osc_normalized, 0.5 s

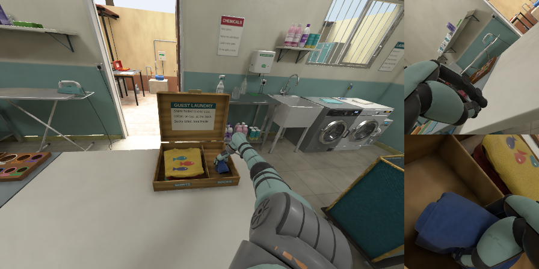R 379 -626 827, -6 -7 -100, 64 76 -9, 21, tips 13 23 105, 18 56 105, 4 56 105. L 384 249 914, 56 -10 -82, -81 15 -57, 0, tips 11 -42 101, 21 -40 103, 2 -40 105. Base. Head -49 29. Camera 100 -69 1427, 53 -66 -53, -75 -66 7

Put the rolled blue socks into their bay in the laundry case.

[-0.040, -0.050, 0.018, -0.328, 0.272, 0.001, 0.53, 0.000, 0.000, 0.000, 0.000, 0.000, 0.000, 0.000, 0.000, 0.000, 0.000, 0.000, 0.000, 0.000, 0.000, 0.000, 1.00, 0.000, 0.000, 0.000, 0.000, 0.000, 0.000, 0.000, 0.000, 0.000, 0.000, 0.000, 0.000, 0.000, 0.000]
